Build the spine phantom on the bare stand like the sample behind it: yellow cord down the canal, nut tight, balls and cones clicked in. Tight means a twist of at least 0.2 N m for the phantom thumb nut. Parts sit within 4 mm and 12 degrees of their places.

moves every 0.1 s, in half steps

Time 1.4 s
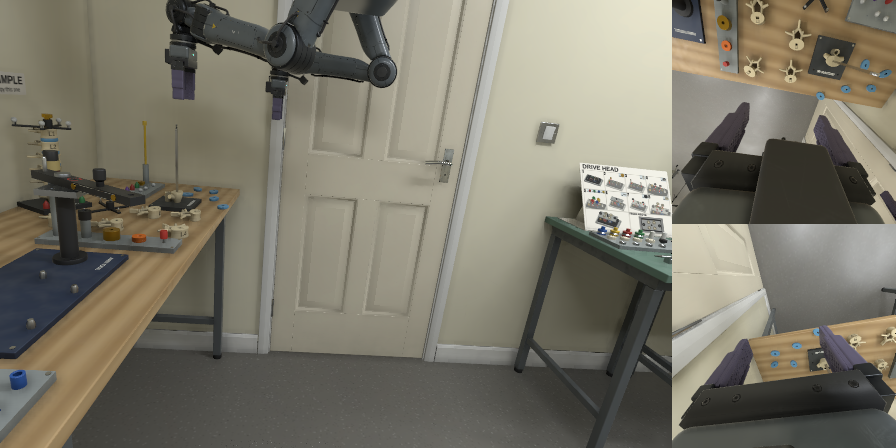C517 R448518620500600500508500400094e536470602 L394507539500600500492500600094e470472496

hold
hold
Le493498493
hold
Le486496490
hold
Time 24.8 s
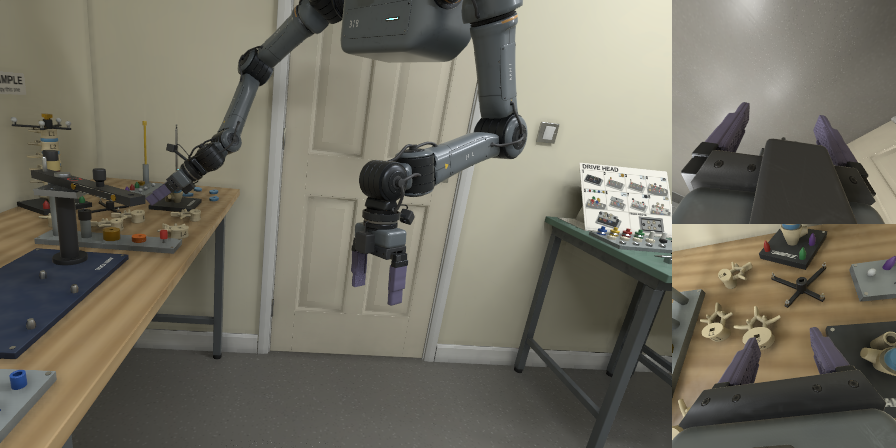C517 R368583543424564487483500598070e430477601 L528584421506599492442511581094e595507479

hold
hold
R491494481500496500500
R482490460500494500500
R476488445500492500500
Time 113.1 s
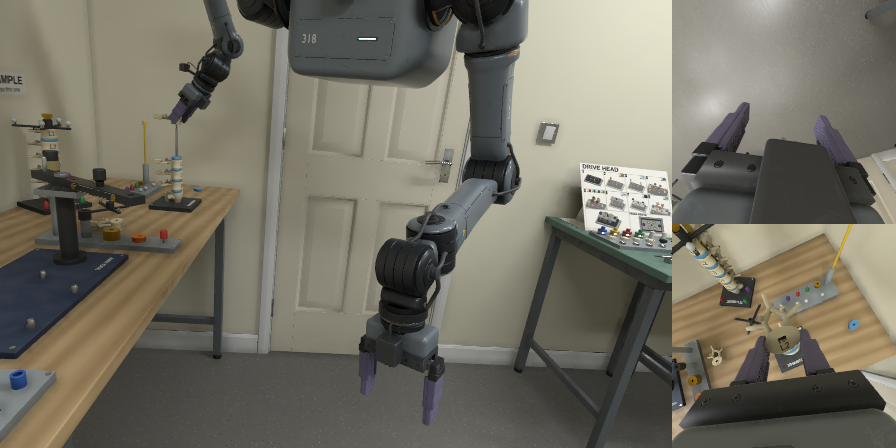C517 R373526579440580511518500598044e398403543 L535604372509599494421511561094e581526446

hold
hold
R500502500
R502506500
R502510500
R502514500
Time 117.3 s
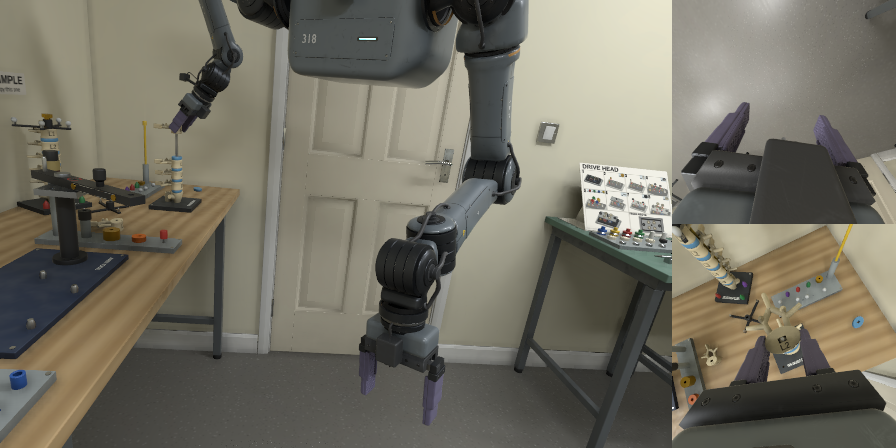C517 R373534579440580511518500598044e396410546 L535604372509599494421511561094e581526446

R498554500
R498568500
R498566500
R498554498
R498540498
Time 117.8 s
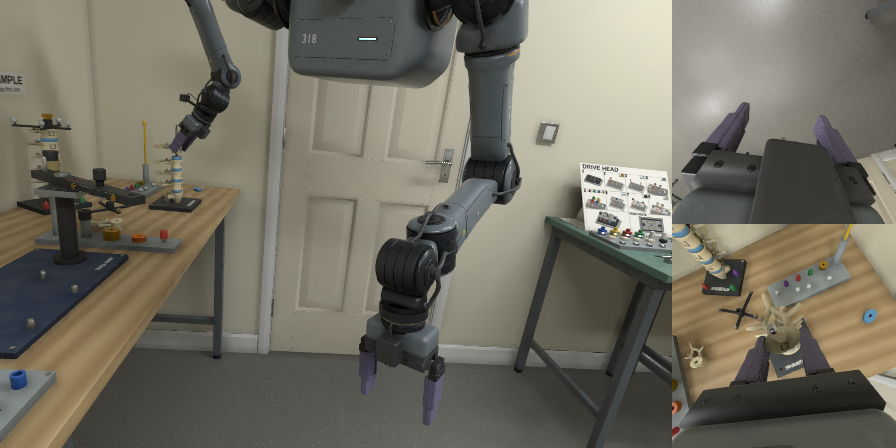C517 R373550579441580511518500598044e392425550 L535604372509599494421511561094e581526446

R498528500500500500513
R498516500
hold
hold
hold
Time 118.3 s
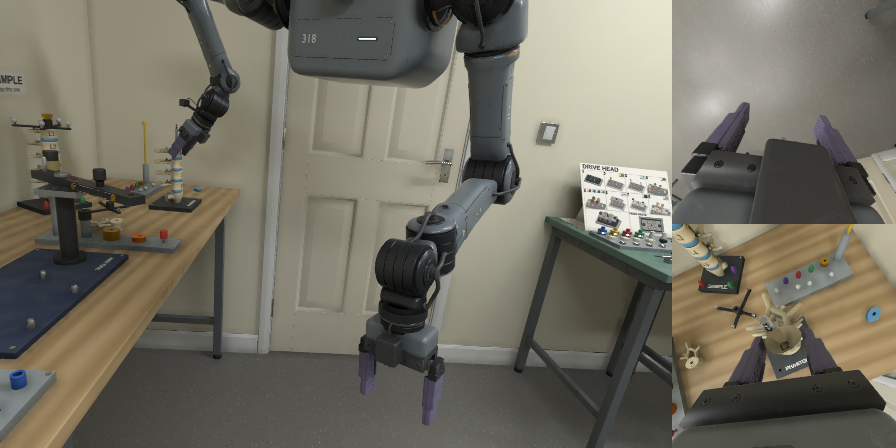C517 R373553579441580510518501598057e391429551 L534605372509599494421511561094e581526446

hold
hold
hold
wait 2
R520482497
R537464492e494488489
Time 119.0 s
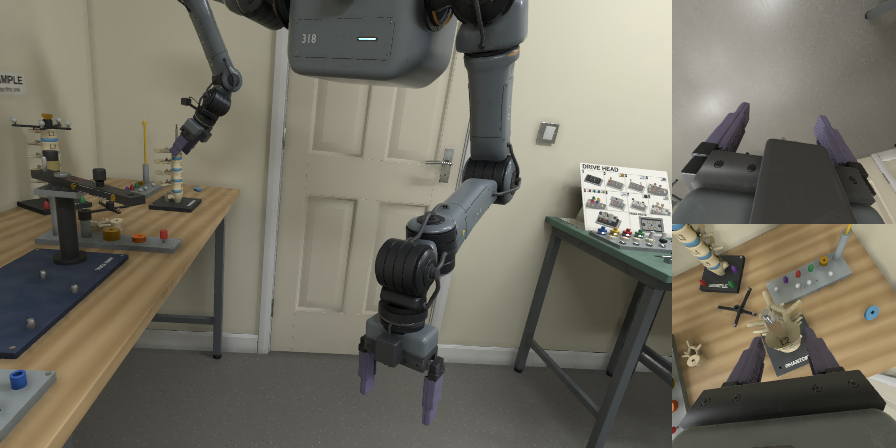C517 R376550579441580511518500598057e391428551 L534604372509599494421511561094e581526446

R539462492
R531472493
R518484497
hold
hold
hold
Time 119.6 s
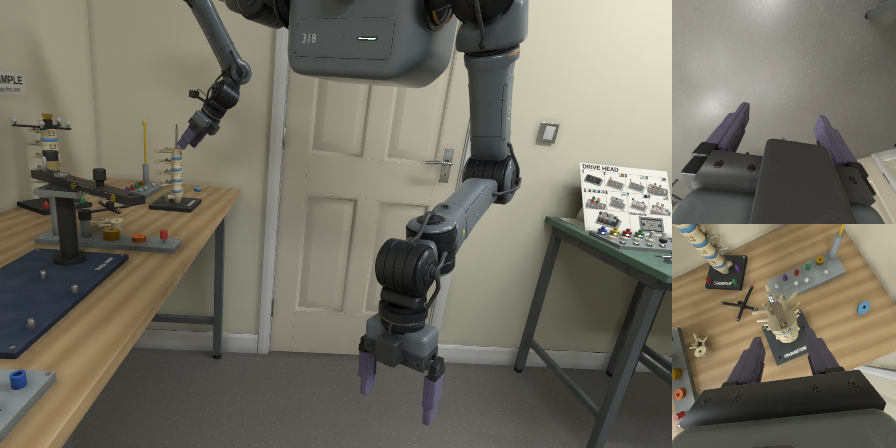C517 R381545578441580511518500598057e390426549 L534604372509599494421511561094e581526446

B500500499
B500500490
B500500474
B500500457
B500500445
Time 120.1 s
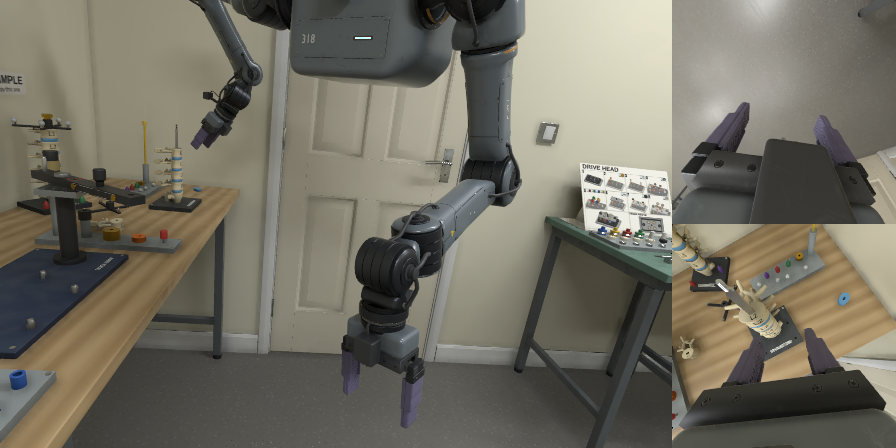C517 R392545589442580516527500596057e397426558 L525604370508599493427511568094e579526441

B500500439
B500500439
B500500446
R500500498 B500500459
R500500498 B500500476
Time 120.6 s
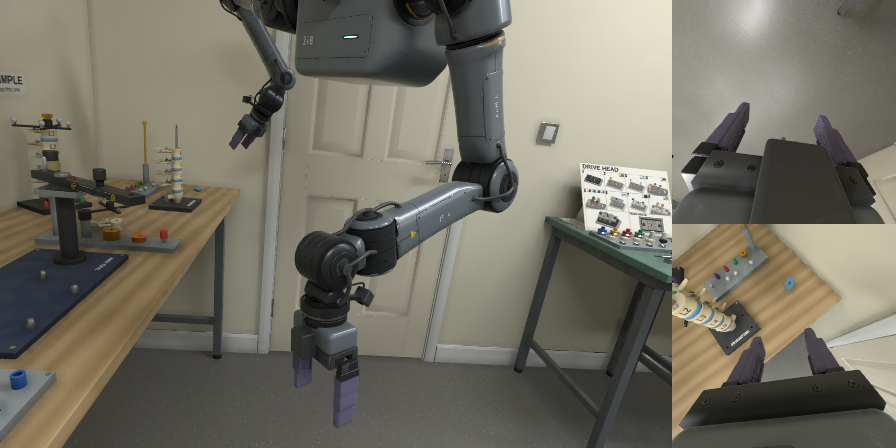C517 R417545610446580527545501589057e417426580 L505604369507599492442511581094e572526427

hold
hold
hold
hold
hold
R500498500 L500498500
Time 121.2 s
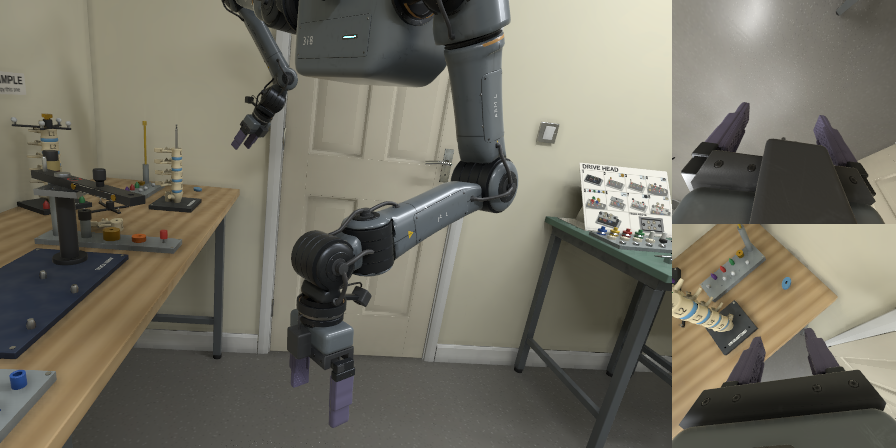C517 R418545611446580527546500589057e419426581 L505604369506599492442511581094e571526427

R500492500e500492500 L500492500e500492500
R500482500e500482500 L500482500e500480500
R500470500e500470500 L500470500e500468500
R500462500e500462500 L500462500e500462500
R500452500e500454498 L500452500e500460500
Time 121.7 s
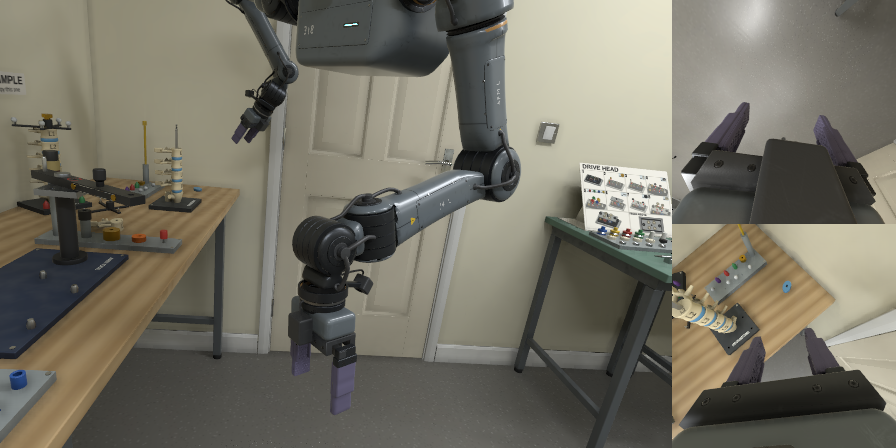C517 R418538611446580527546500589057e419420581 L505598369506599491442511581094e571520427

R500450500e502450498 L500450500e502460502
R500456500e502456500 L500456500e500460502
R500462500e500460500 L500460500e500460500
R500462500e500462500 L500460500e500460500
R500460500e500460500 L500460498e500460500
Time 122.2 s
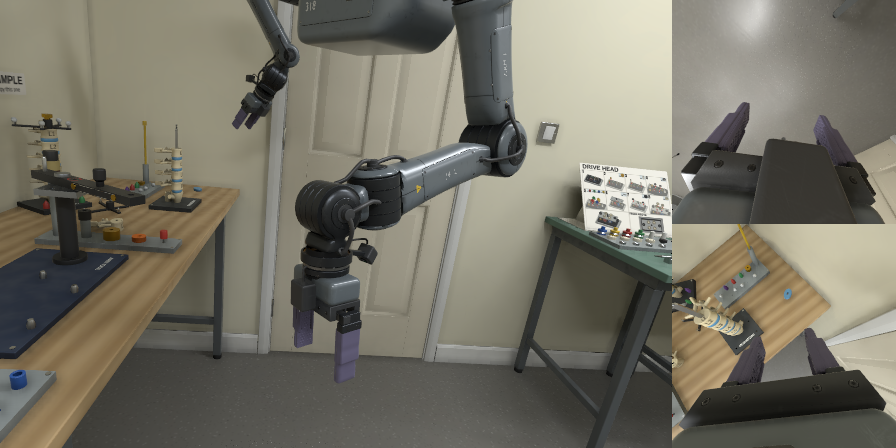C517 R418526611446580528546500589057e419407580 L505585369506599491442511581094e571509427

R500460500e500462500 L500462500e500460500
R500460500e500460500 L500462500e500460500
R500462500e500462500 L500462500e500460500
R500460500e500460500 L500460500e500460500
R500460500e500460500 L500458500e500460500
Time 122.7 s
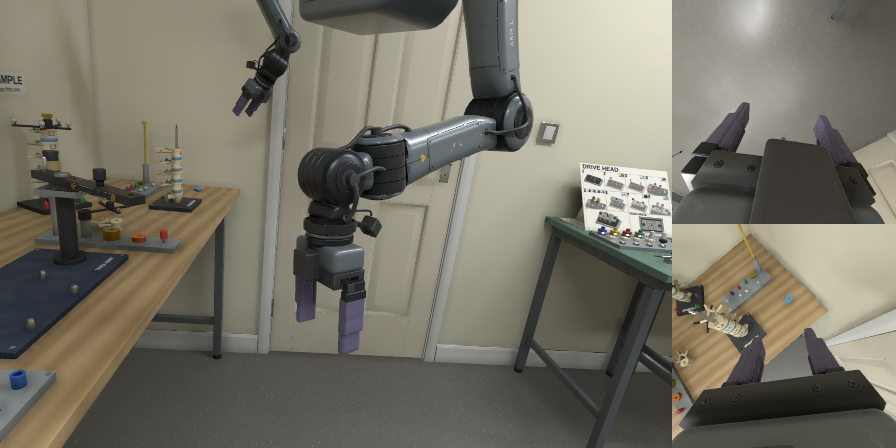C517 R418515611446580527546500589057e419396580 L505574369506599492442511581094e571498427

R500460500e500460500 L500460500e500460500
R500462500e500462500 L500462500e500460500
R500460500e500460500 L500460500e500460500
R500460500e500460500 L500460500e500460500
R500460500e500460500 L500462500e500460500
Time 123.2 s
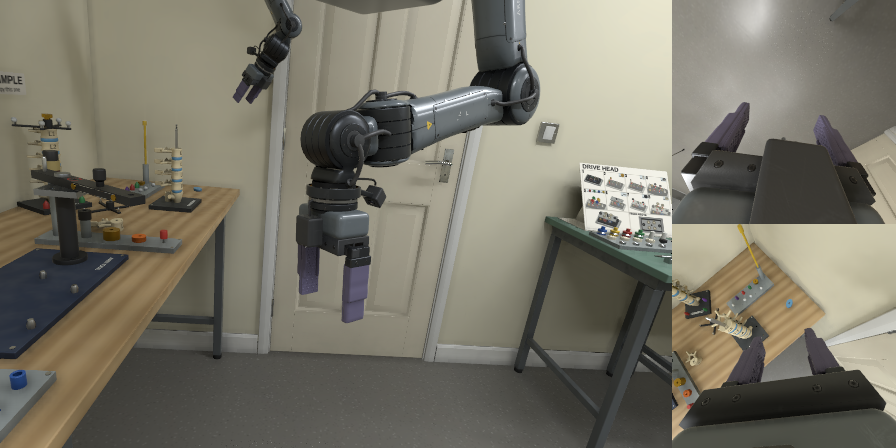C517 R418504611446580527546500589057e419385580 L505563369506599491442511581094e571487427

R500462500e500462500 L500462500e500460498
R500466500e498466502 L500464500e500460498
R500472500e498472502 L500472500e498460498
R500482500 L500482500e498474498
hold
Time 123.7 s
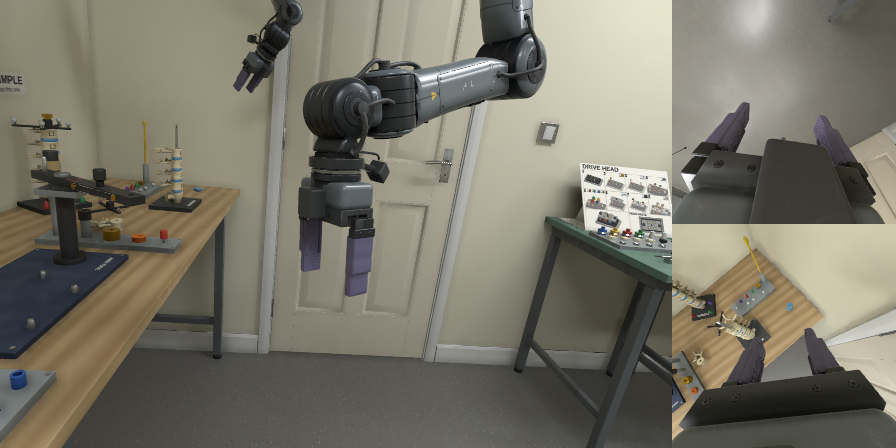C517 R418496611446580527546500589057e419377581 L504555369506599492442511581094e571477427

hold
hold
hold
hold
B500499502
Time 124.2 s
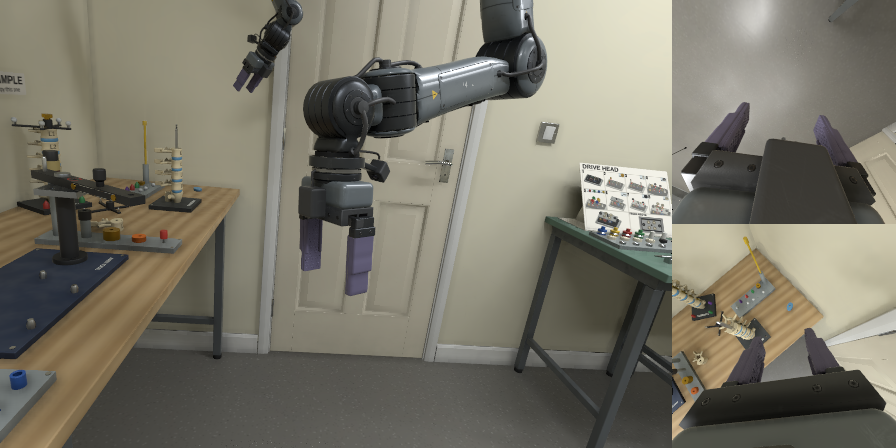C517 R418496611446580527546500589057e419377581 L505555369506599491442511581094e571477427

B497496511
R498498500 B492491527
B486485544
B483480556
B482478562
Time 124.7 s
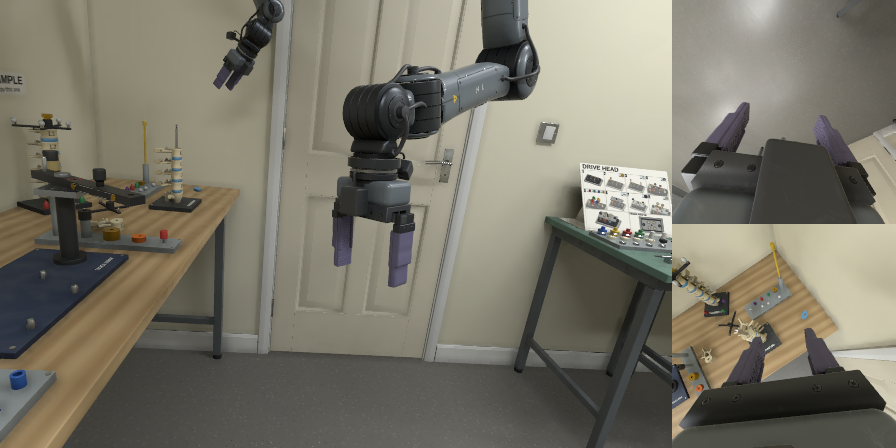C517 R398495605443580519532500595057e406376577 L520555379508599493431510572094e576477443

B483478561
B484481555
B487485543
B492491526
hold
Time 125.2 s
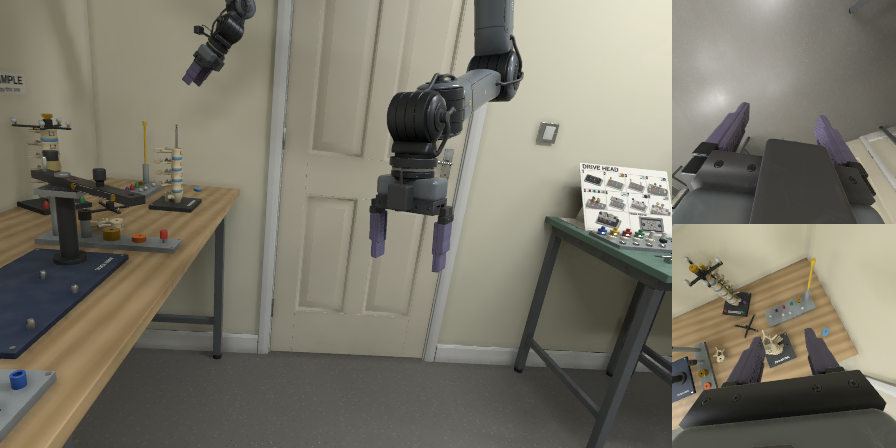C517 R378495596440580510517500599057e388376568 L534555393508599494421510560094e580477467

hold
hold
hold
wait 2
R500502500 L500502500
R500508500e500508500 L500508500e500508500
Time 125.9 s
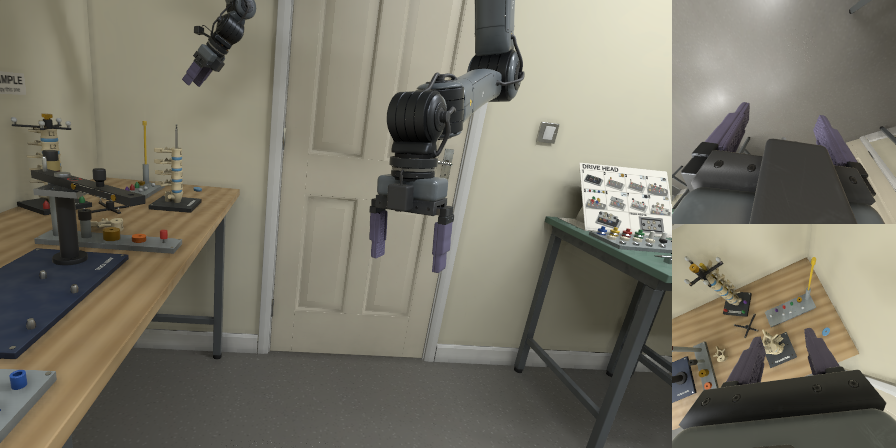C517 R378496596440580510517500599057e388377568 L534555392509599494421511560094e580477467

R500520500e500520500 L500520500e500522500
R500532500e500532500 L500532500e500534500
R500542500e500542500 L500542500e500540500
R500552500e498552502 L500552500e500542498
R500550500e498550502 L500550500e500542498
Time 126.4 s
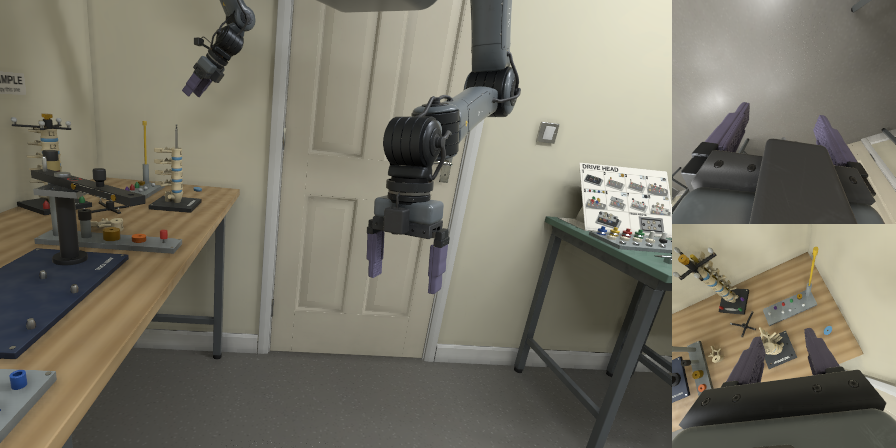C517 R378506596440580510517500599057e388387568 L534565392509599494421511560094e580486466

R500542500e500544500 L500542500e500540500
R500540500e500540500 L500540500e500540500
R500538500e500538500 L500536500e500540500
R500538500e500538500 L500538500e500540500
R500538500e500538500 L500540500e500540500
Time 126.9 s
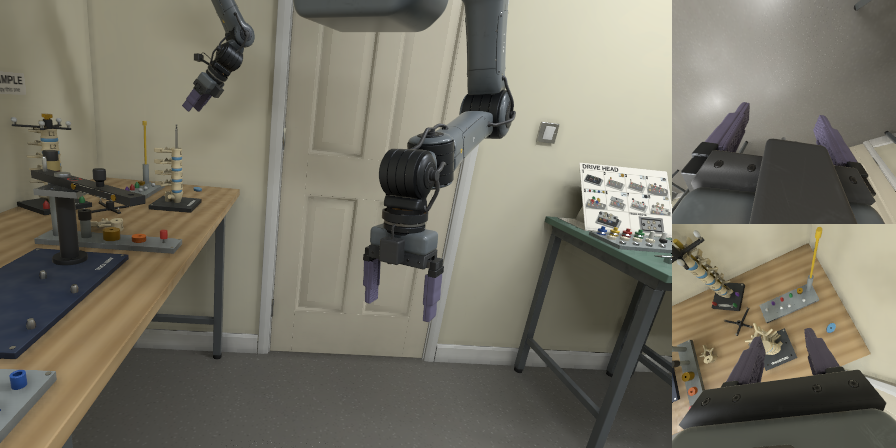C517 R378517596440580510517500599057e388398568 L534577392509599494421511560094e580497466

R500540500e500540500 L500540500e500540500
R500540500e500540500 L500538500e500540500
R500540500e500540500 L500540500e500540500
R500540500e500540500 L500540500e500540500
R500538500e500538500 L500538500e500540500
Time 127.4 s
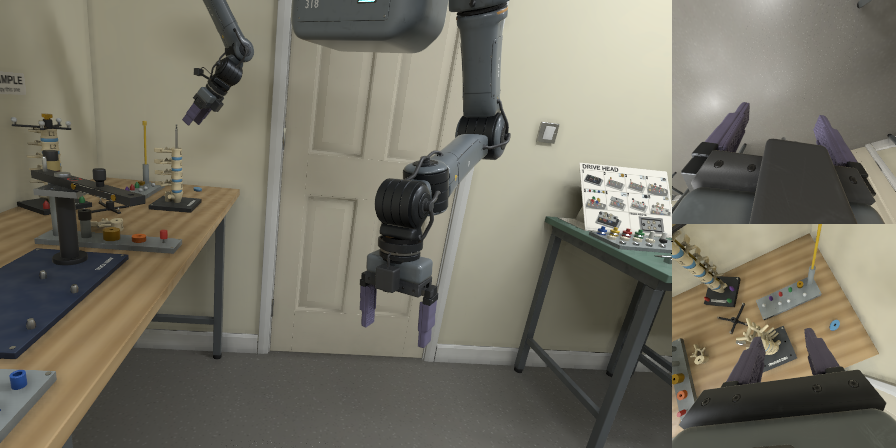C517 R378528596440580510517500599057e388409568 L534588392509599494421511560094e580508466

R500538500e500538500 L500538500e500540500
R500532500e502534500 L500534500e500540502
R500522500e502522498 L500522500e501536504
R500510500 L500508500
L500502500
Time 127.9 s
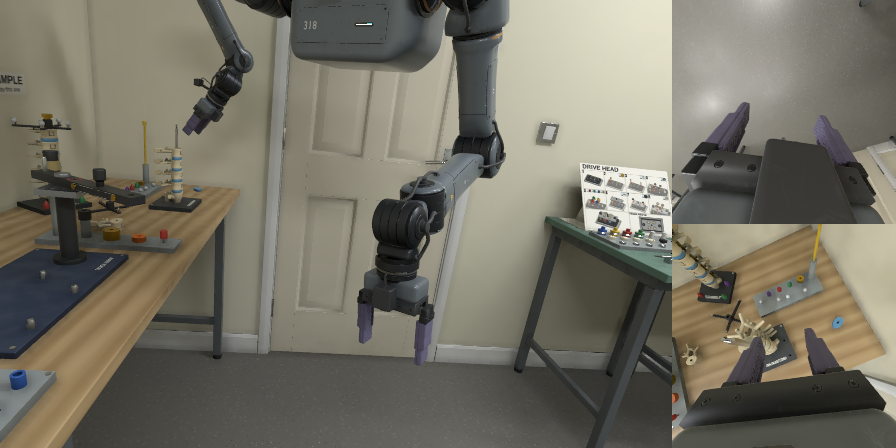C517 R378535596440580510517500599057e388416568 L534595392509599494421511560094e580517467

hold
R500502500
hold
R500502502
R496518517500506500500
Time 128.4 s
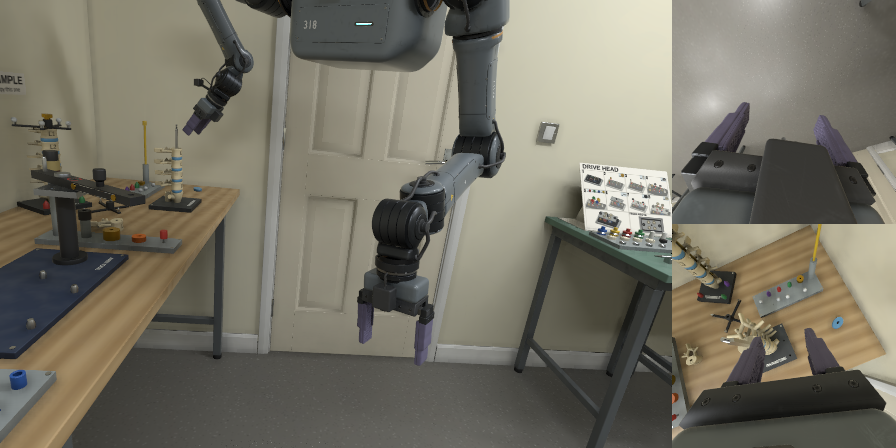C517 R378536597440580510518500598057e388417568 L534595392509599494421511560094e580517467

R491538538500514500493e488538498
R486554557500520498500e486552498
R484564567500524498500
R482570571500528498500
R482572573500528498500
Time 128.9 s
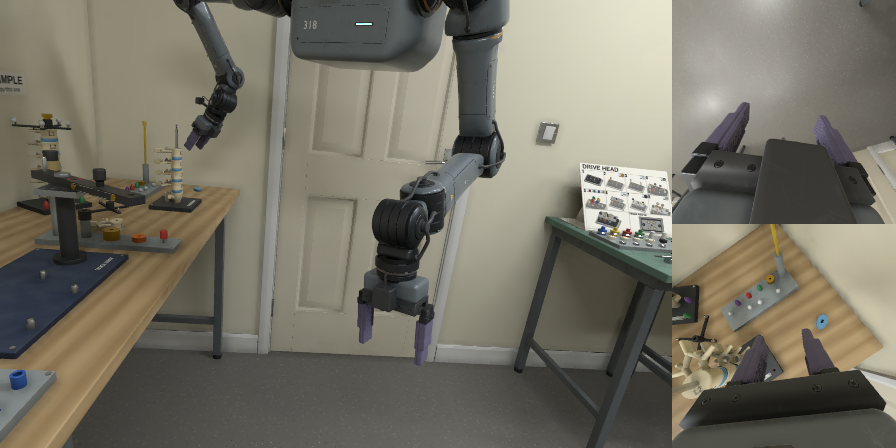C517 R374552614445581522538501592050e386430568 L534595392509599494421511560094e580517467

R483572575500528498500
R483572577502528498500
R483572575502530498500
R484572573500530498500
R486568571500528498500
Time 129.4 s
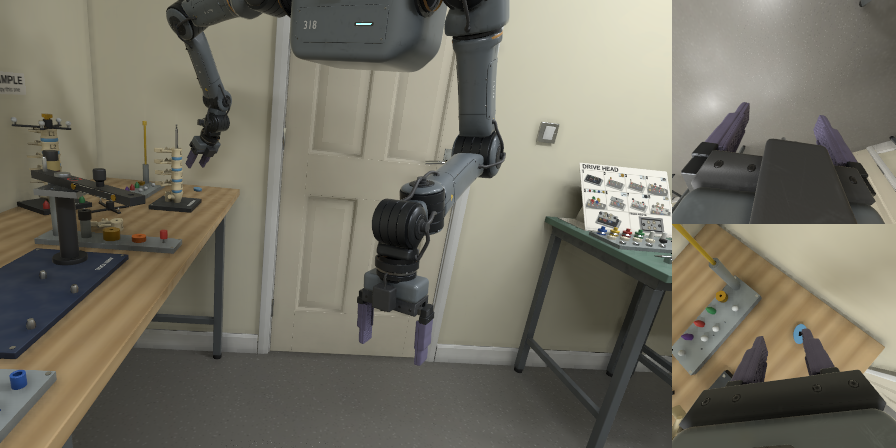C517 R369572634454582534561501579050e386451568 L534595392509599494421511560094e580517467

R488564567502524498500
R491554548502518498500
R496544527502510498500
R497526510502506500500
hold
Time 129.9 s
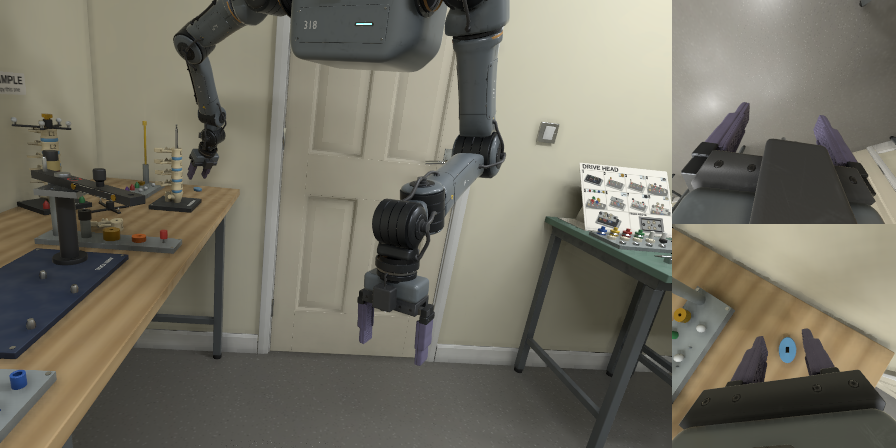C517 R368584643459582540570500572050e391467568 L534595392509599494421511560094e580517467

R498500500500500500500
hold
hold
hold
hold
R502520500
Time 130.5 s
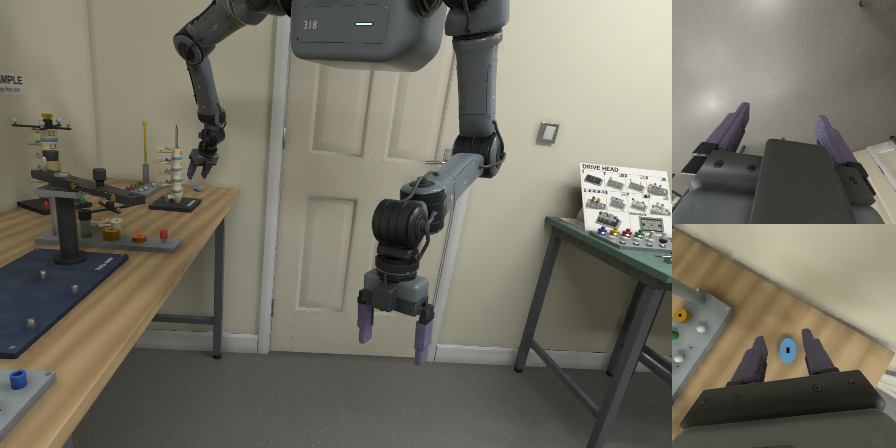C517 R367584643459582540570500572050e391467568 L534595392509599494421511560094e580517467

R502540500
R504544499
R502534502500502500500
R500526502
R500522498
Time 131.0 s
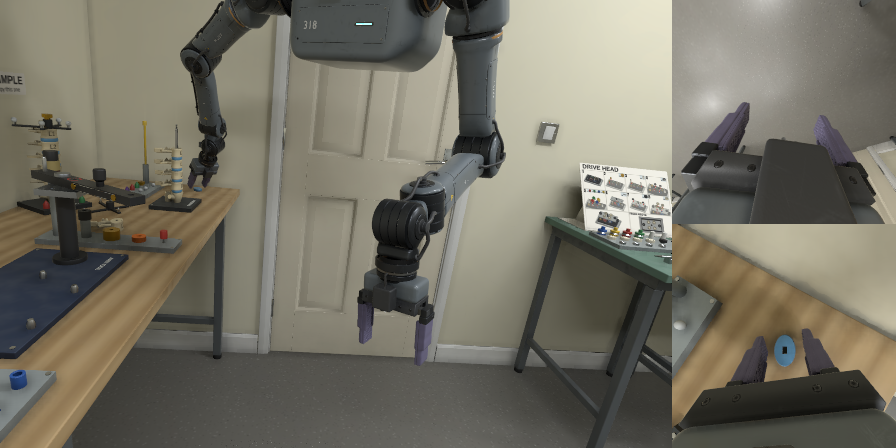C517 R368593643459582540570500571050e397476568 L534595392509599494421511560094e580517467

R500512498
R500504500
hold
R500500500500500500460
R500500500500500500460
R500500500500500500460
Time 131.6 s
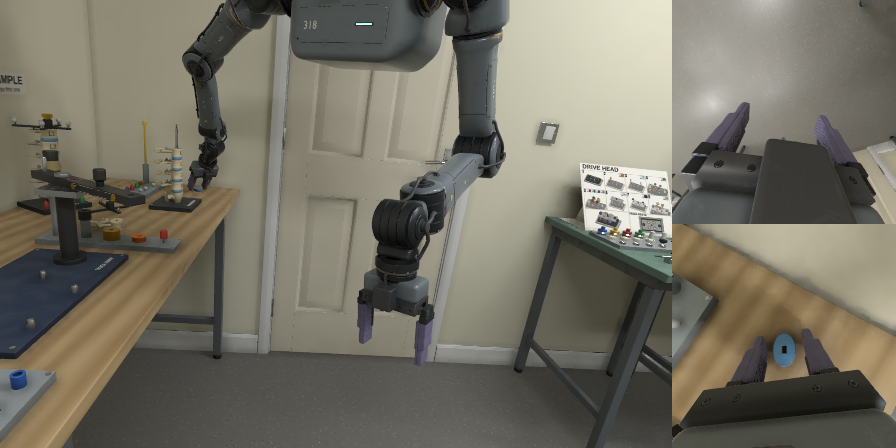C517 R368595643459582540570500571050e398478568 L534595392509599494421511560094e580517467

hold
R500500500500500500460
R500500500500500500466
hold
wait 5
R505476491
